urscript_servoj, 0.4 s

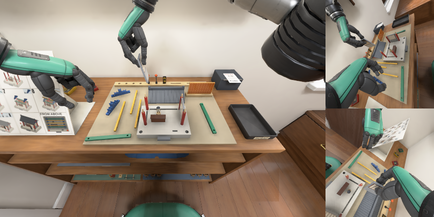R joints 124 2 -90 49 122 -87 -38, 561 76 231, -5 -23 -97, 0 97 -23, 1, tips 15 37 124, 24 53 125, 7 54 125, -10 43 56, -22 42 51. L joints 140 89 -102 130 110 -70 -6, 415 230 188, 1 0 -100, -65 76 -1, 30, tips 15 -25 125, 24 -69 126, 6 -69 125, -10 -40 66, -21 -39 60. Torso joints 153. Base. Head 0 33. Camera 196 0 391, 68 0 -73, 0 -100 0
servoj([2.1644, 0.0379, -1.5621, 0.8607, 2.1263, -1.5148, -0.6716]) # right
rq_move(252) # right
set_thumb([0.015, 0.037, 0.124]) # right
set_index([0.024, 0.053, 0.125]) # right
set_middle([0.007, 0.054, 0.125]) # right
set_ring([-0.010, 0.043, 0.056]) # right
set_little([-0.022, 0.042, 0.051]) # right
servoj([2.4504, 1.5489, -1.7849, 2.2642, 1.9207, -1.2288, -0.1055]) # left
rq_move(177) # left
set_thumb([0.015, -0.025, 0.125]) # left
set_index([0.024, -0.069, 0.126]) # left
set_middle([0.006, -0.069, 0.125]) # left
set_ring([-0.010, -0.040, 0.066]) # left
set_little([-0.021, -0.039, 0.060]) # left
set_torso([0.153])
set_base([0.000, 0.000, 0.0000])
set_head([0.0004, 0.5695])

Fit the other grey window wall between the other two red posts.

servoj([2.1248, 0.1744, -1.5901, 1.3161, 2.0741, -1.3125, -0.4181]) # right
rq_move(255) # right
set_thumb([0.017, 0.054, 0.118]) # right
set_index([0.022, 0.043, 0.122]) # right
set_middle([0.006, 0.047, 0.121]) # right
set_little([-0.021, 0.041, 0.051]) # right
rq_move(176) # left
set_middle([0.006, -0.069, 0.126]) # left
set_base([0.000, 0.000, -0.0003])
set_head([-0.0008, 0.5685])
